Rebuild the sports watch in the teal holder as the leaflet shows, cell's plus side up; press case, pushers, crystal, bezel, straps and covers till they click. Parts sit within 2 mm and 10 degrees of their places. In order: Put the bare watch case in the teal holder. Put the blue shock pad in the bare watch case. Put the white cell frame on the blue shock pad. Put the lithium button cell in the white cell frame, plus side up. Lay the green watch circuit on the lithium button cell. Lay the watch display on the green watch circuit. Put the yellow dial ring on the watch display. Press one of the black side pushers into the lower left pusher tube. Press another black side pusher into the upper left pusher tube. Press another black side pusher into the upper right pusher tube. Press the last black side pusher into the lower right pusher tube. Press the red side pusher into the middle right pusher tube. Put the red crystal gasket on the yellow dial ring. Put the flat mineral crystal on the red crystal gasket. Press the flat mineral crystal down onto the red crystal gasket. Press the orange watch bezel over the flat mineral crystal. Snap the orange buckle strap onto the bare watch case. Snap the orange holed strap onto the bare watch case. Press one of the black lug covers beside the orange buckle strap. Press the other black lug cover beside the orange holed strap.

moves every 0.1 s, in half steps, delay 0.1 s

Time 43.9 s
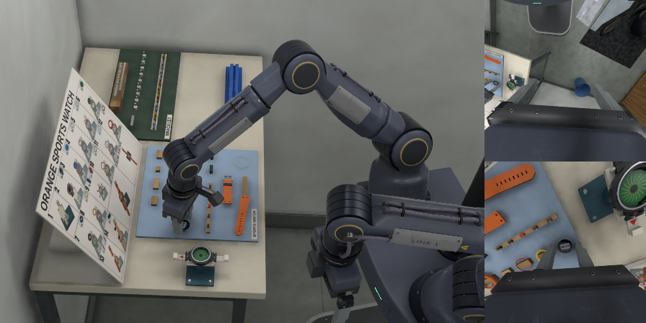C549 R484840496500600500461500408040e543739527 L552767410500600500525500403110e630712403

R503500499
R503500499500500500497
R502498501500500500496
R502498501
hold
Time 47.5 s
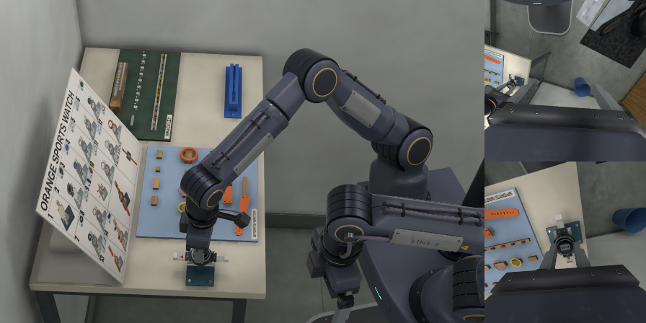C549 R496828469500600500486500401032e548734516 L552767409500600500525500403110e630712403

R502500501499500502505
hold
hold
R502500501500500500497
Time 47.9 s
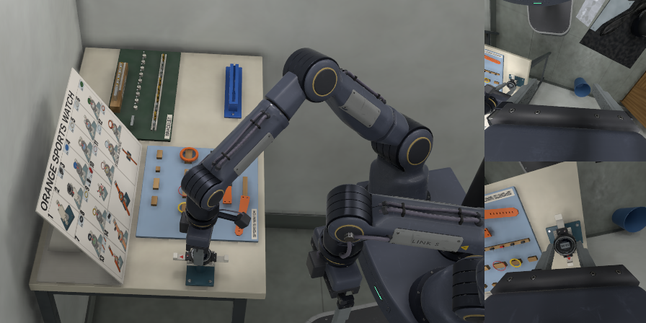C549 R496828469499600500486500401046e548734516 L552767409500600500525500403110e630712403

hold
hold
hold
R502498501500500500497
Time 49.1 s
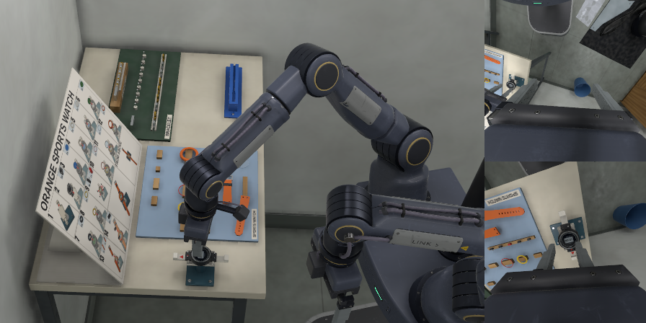C549 R494823473500600500480500402039e549733518 L552767409500600500525500403110e630712403

R470500613500558500500
R466516623500564500500
R470530613498562499500
R476544591500552500500
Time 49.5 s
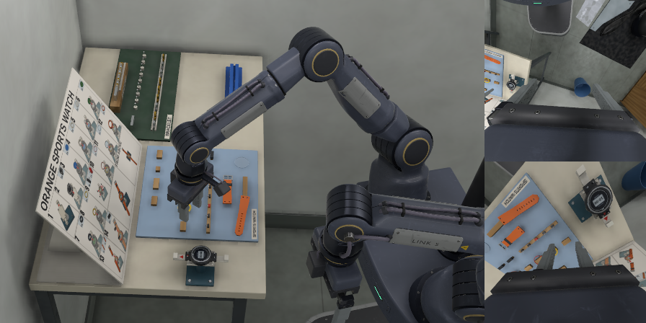C549 R488825497500600500441500419039e551731527 L552767410500600500525500403110e630712403

R482552568500540500500
R491548538500528500500
R497536518501516503500
R502520504501506503500
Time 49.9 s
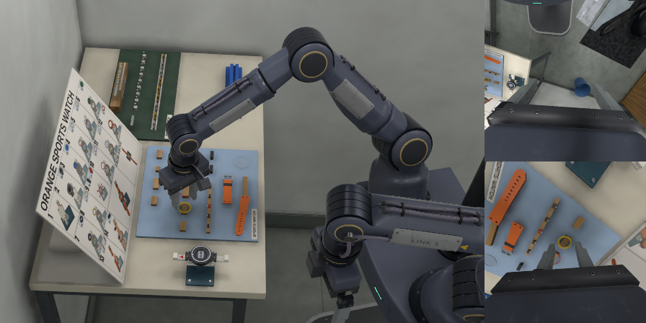C549 R484835509500600500421500439039e547734531 L552767410500600500525500403110e630712403

hold
R500498500500500500500
hold
hold
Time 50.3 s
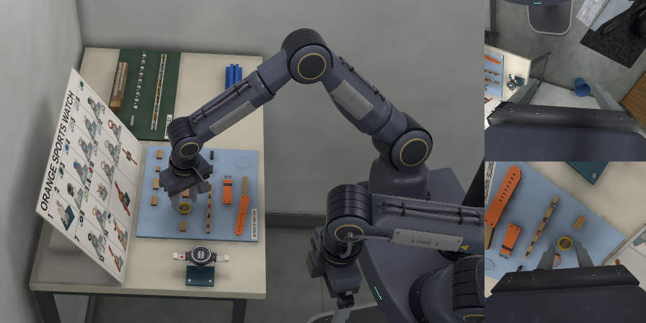C549 R484837510500600500420500440039e547735531 L552767410500600500525500403110e630712403

hold
hold
R503498499
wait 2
R501508498
R503516499
R502518501
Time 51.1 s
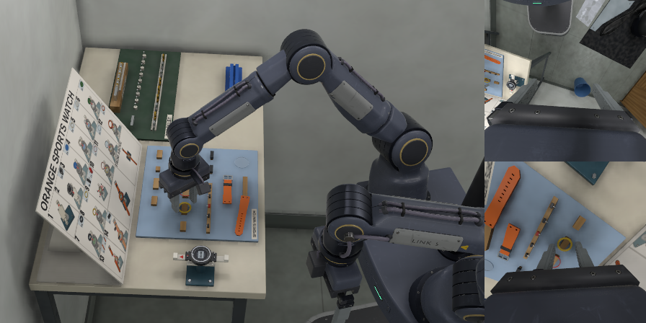C549 R484838509500600500420499440039e546735531 L552767410500600500525500403110e630712403

R502512501
R502506501
R503502499
hold
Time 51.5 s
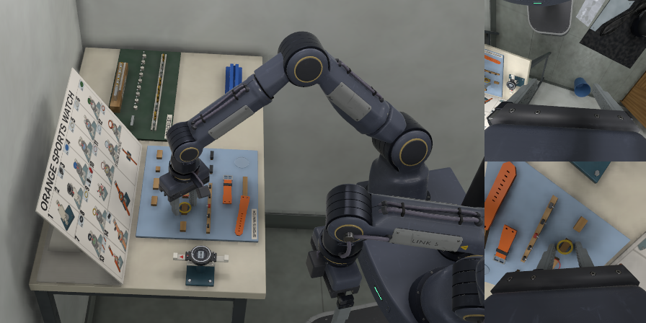C549 R484841509500600500420500440039e545737530 L552767410500600500525500403110e630712403

hold
R502498501500500500489
hold
hold
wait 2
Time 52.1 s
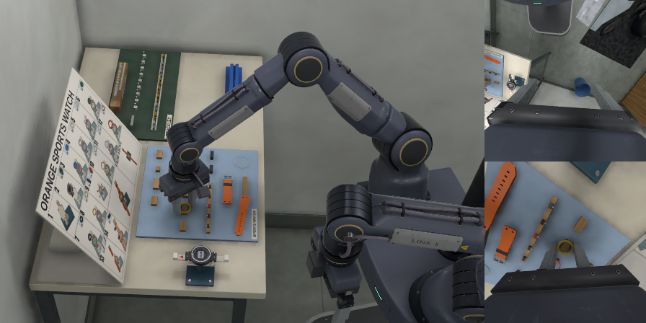C549 R484841509500600500420500440032e545737530 L552767410500600500525500403110e630712403

hold
R502486501
R502470497
R507450483
R513438463
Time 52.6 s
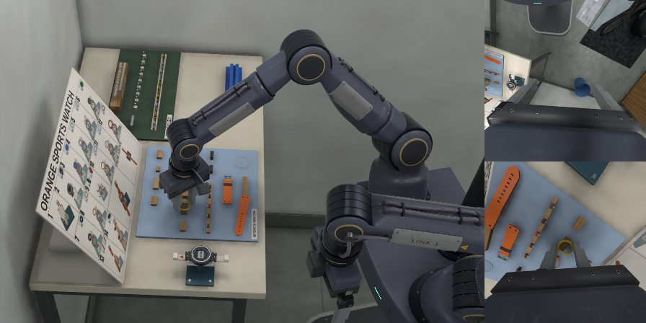C549 R484836509500600500420500440032e546735531 L552767410500600500525500403110e630712403

R522440433
R531452402
R533466385e509494452
R535482383
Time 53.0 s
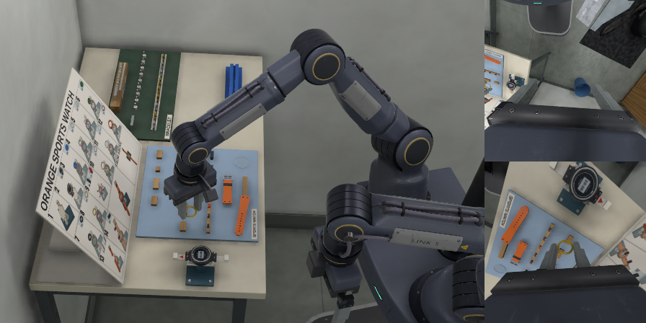C549 R489825492500600500420500440032e551730525 L552767410500600500525500403110e630712403

R530498400
R527508419
R520514443
R511516466
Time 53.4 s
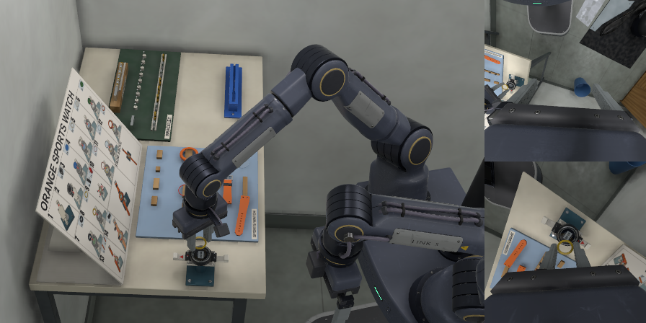C549 R495825471500600500420500440032e552731514 L552767409500600500525500403110e630712403

R505512486
R502502497
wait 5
R502500504
hold
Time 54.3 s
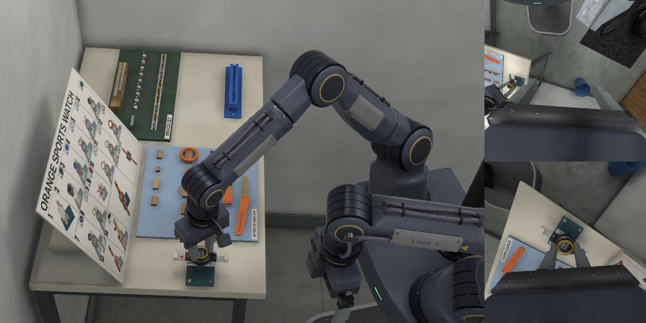C549 R496827468500600500420500440032e551732511 L552767409500600500525500403110e630712403

hold
hold
R500500500
R500504500
R502504501
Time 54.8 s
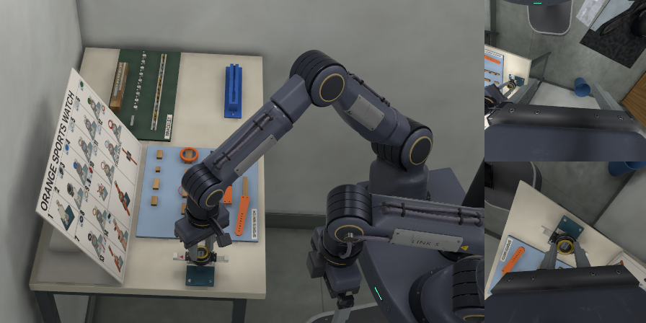C549 R496827469500600500420500440032e551732511 L552767409500600500525500403110e630712403

R503502502500500500514
R502500501500500500505
hold
hold
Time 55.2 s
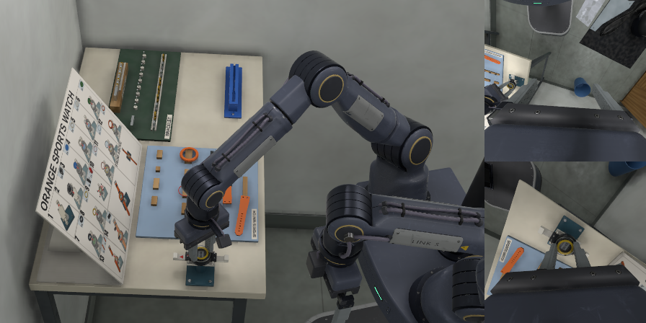C549 R496828469500600500420500440033e551733511 L552767409500600500525500403110e630712403

hold
hold
R502486501
R504474505500498500500
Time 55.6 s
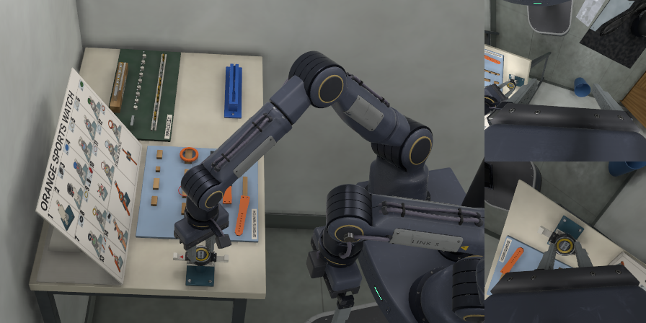C549 R496828469500600500420500440037e551733511 L552767409500600500525500403110e630712403

R507468525500482500500
R513472548500464500489
R514484571500448500500
R516502582500438500481
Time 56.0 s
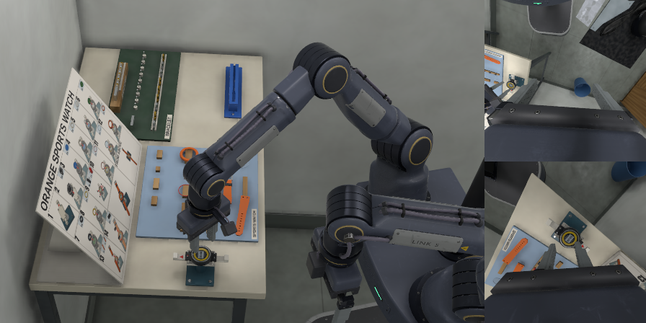C549 R497823474500600500429500430037e554729516 L552767409500600500525500403110e630712403

R518520580500432500500
R518532573500432500500
R513542558500440500500
R509550543501450498500
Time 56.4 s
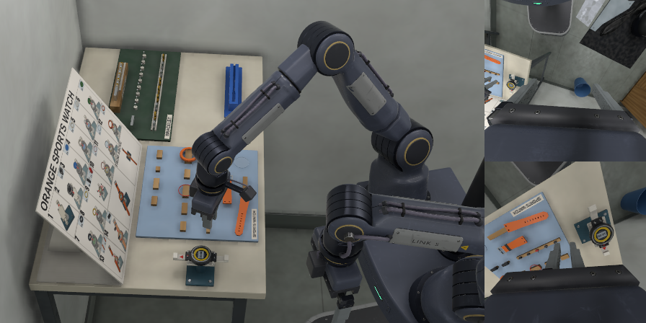C549 R500826490500600500470499405018e555727529 L552767410500600500525500403110e630712403

R507546525501464498500
R505534511500478500500
R502516504501490503500
R502504501
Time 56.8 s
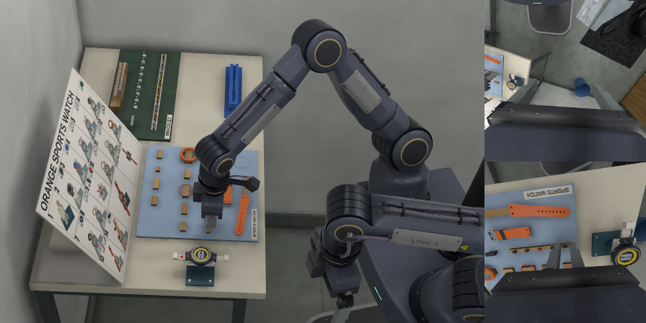C549 R501836496500600500498500400018e552730533 L552767410500600500525500403110e630712403

R503498499500500500500
hold
R502500501
R502508501
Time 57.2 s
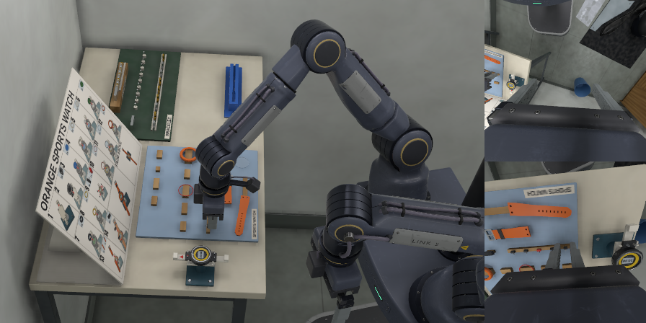C549 R502836496500600500500500400018e552730533 L552767410500600500525500403110e630712403

R502514501
R502514501
R502510501
R502506501
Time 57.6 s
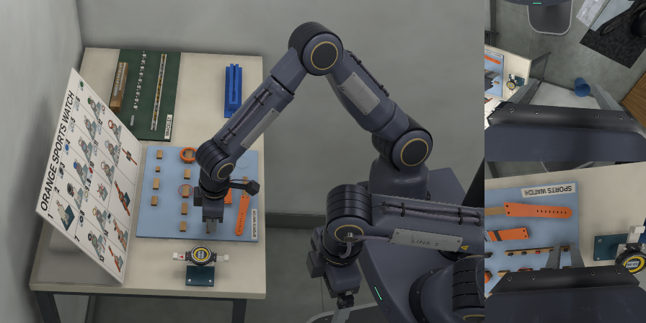C549 R502839496500600500500500400018e551731532 L552767410500600500525500403110e630712403

hold
hold
R500498500500500500489
hold
hold
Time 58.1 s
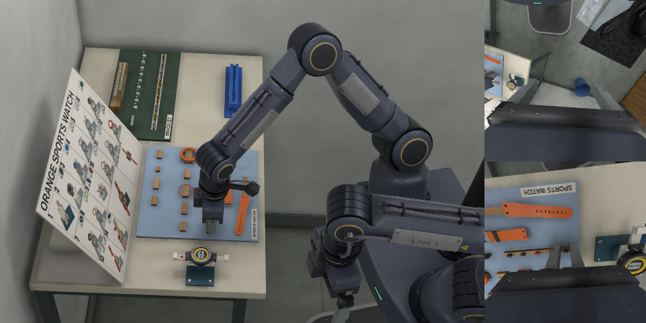C549 R501840496500600500500500400018e550731532 L552767410500600500525500403110e630712403

hold
hold
hold
hold
hold
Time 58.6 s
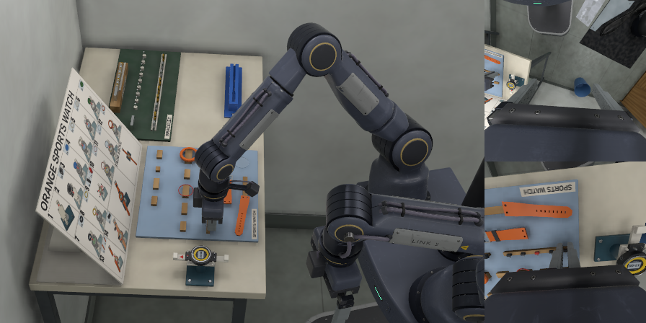C549 R501840496500600500500500400008e550731532 L552767410500600500525500403110e630712403

hold
R503500499500500500497
hold
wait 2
R502486501
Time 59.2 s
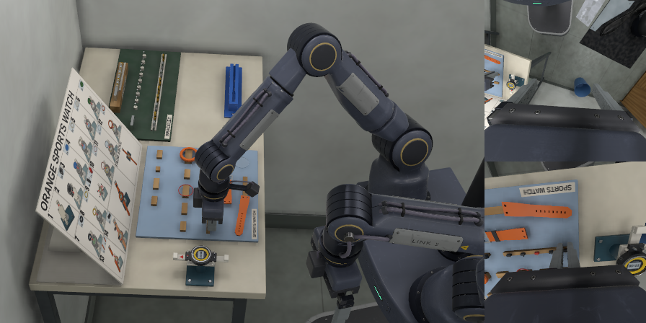C549 R501840496500600500500500400008e550731532 L552767410500600500525500403110e630712403

R503470499500502500500
R502450487500516500500
R502442472500534500500e518484491
R502444448500550500500e514488473
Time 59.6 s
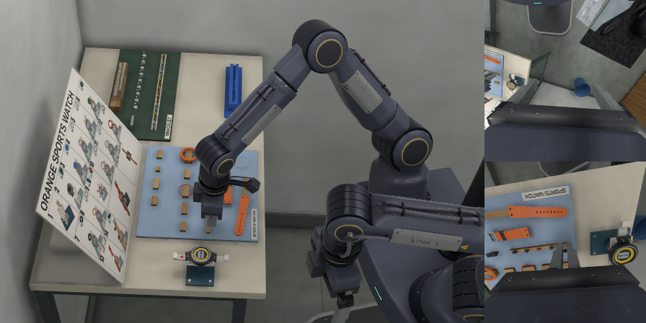C549 R501832494500600500491500400008e553729532 L552767410500600500525500403110e630712403

R503454425500564500500e507492451
R501466413500570500500
R501480411500570500500
R503492412500566500500
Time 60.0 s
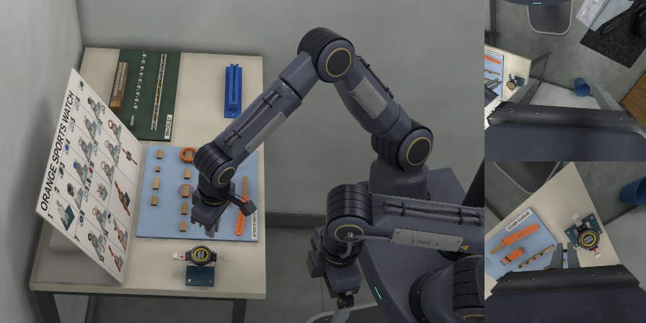C549 R501824478500600500447500415008e555727523 L552767409500600500525500403110e630712403

R504500413500562500500
R503512429500550500500
R501524450499534502500
R500530476499516502500
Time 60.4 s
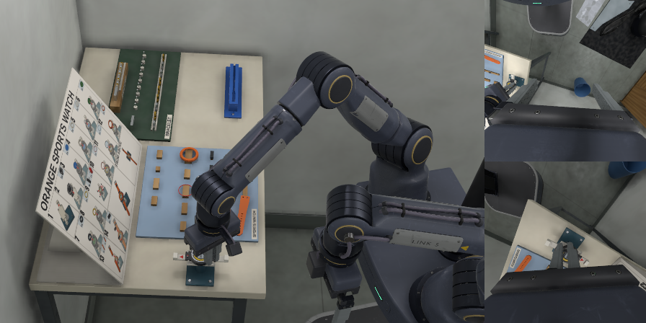C549 R502825461501600500417501444008e554730508 L552767409500600500525500403110e630712403

R502530494
R502518501
hold
hold
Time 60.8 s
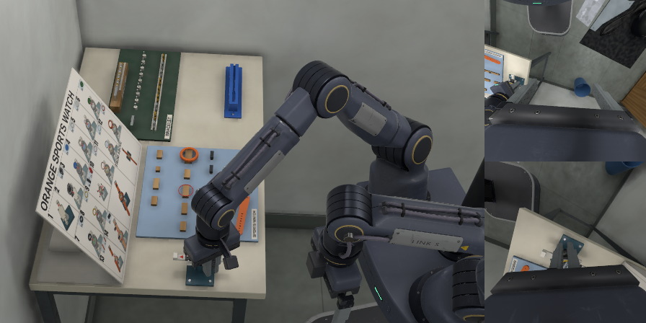C549 R502830459500600500415500448008e553733505 L552767409500600500525500403110e630712403

hold
R500498507
R499498509
R498498511
R496498509
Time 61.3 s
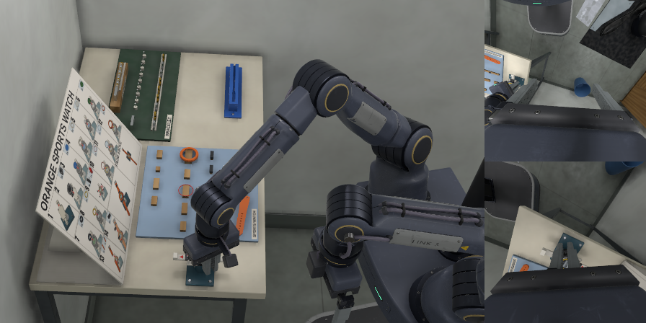C549 R501830460500600500415500448008e553733505 L552767409500600500525500403110e630712403

R497498508
R498498506
R498498506
hold
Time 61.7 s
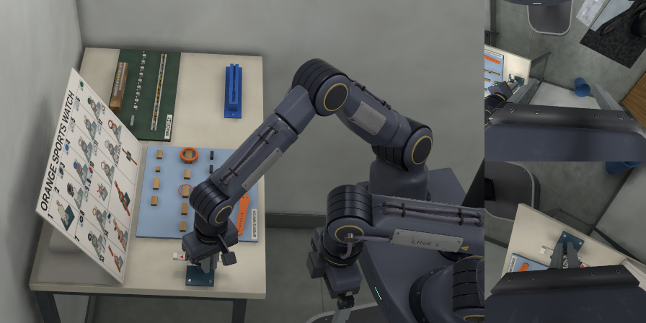C549 R501830461500600500415500448008e552733506 L552767409500600500525500403110e630712403

hold
R501498503
R502498501502500501505
hold
R502498501500500500500
hold
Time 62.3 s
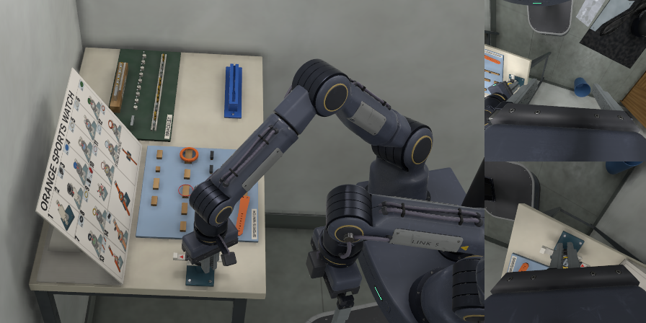C549 R501830461500600500415500448012e552733506 L552767409500600500525500403110e630712403

R502496501
R502482501
R503466507500498500500
R503462534500484500500
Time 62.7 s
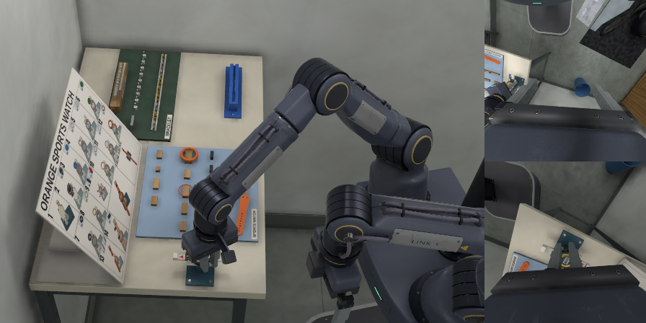C549 R501828461500600500415500447013e553733506 L552767409500600500525500403110e630712403

R502468567500464500503
R502482599500442500500
R504498614500428500505
R505514615500424500500
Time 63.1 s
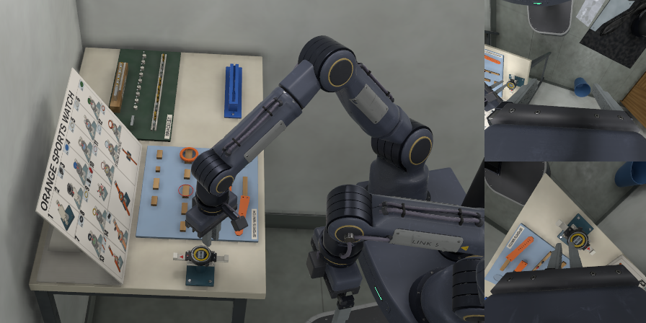C549 R501823477500600500436500423013e555727517 L552767409500600500525500403110e630712403

R504524610500422500500
R505538595500432500500
R504548576500446500500
R503546546500462500500e483518532
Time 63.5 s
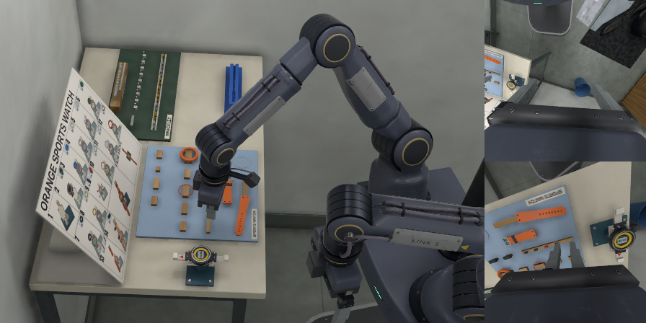C549 R502830499500600500484500401018e556726533 L552767410500600500525500403110e630712403

R502536521500478500500
R503522507500488500500
hold
R502498501
